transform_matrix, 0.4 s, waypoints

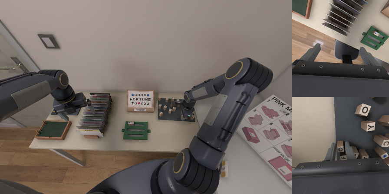R 378 -417 40, 0 0 -100, 94 -33 0, 25. L 444 165 276, 0 0 -100, 0 -100 0, 110. Base. Camera 46 -27 776, 61 -22 -76, -34 -94 0
right matrix: 0.329 0.944 0.002 0.378 0.944 -0.329 -0.002 -0.417 -0.001 0.002 -1.000 0.040; gripper: 0.025
left matrix: 1.000 0.000 -0.002 0.444 0.000 -1.000 0.002 0.165 -0.002 -0.002 -1.000 0.276; gripper: 0.110
base: 0.000 0.000 0.000

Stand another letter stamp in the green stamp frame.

right matrix: 0.329 0.944 0.002 0.378 0.944 -0.329 -0.001 -0.417 0.000 0.003 -1.000 0.040; gripper: 0.000
left matrix: 1.000 0.000 -0.001 0.444 0.000 -1.000 0.002 0.165 -0.001 -0.002 -1.000 0.276
